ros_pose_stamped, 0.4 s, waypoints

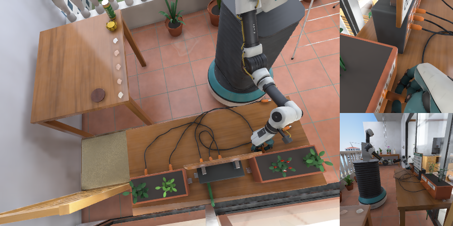R 651 -413 42, 54 7 -84, -29 -92 -26, 2, tips 16 35 106, 19 60 109, 6 45 63, -10 43 56, -22 42 51. Base. Camera 631 -730 1020, -36 0 -93, 44 88 -17
pose: {position: {x: 0.6512, y: -0.4129, z: 0.0416}, orientation: {x: -0.942, y: 0.181, z: -0.271, w: 0.087}}
gripper: {position: 0.0021}
thumb: {thumb_x: 0.0157, thumb_y: 0.0351, thumb_z: 0.1055}
index: {index_x: 0.0187, index_y: 0.0598, index_z: 0.1089}
middle: {middle_x: 0.0062, middle_y: 0.0446, middle_z: 0.0630}
ring: {ring_x: -0.0104, ring_y: 0.0426, ring_z: 0.0558}
little: {little_x: -0.0219, little_y: 0.0417, little_z: 0.0506}
base: {forward: 0.0000, left: 0.0000, turn_left: 0.000}

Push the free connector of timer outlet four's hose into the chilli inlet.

pose: {position: {x: 0.6501, y: -0.4125, z: 0.0423}, orientation: {x: -0.942, y: 0.178, z: -0.269, w: 0.088}}
gripper: {position: 0.0146}
thumb: {thumb_x: 0.0160, thumb_y: 0.0268, thumb_z: 0.1070}
index: {index_x: 0.0172, index_y: 0.0677, index_z: 0.1078}
middle: {middle_x: 0.0062, middle_y: 0.0445, middle_z: 0.0692}
ring: {ring_x: -0.0099, ring_y: 0.0400, ring_z: 0.0605}
little: {little_x: -0.0210, little_y: 0.0391, little_z: 0.0547}
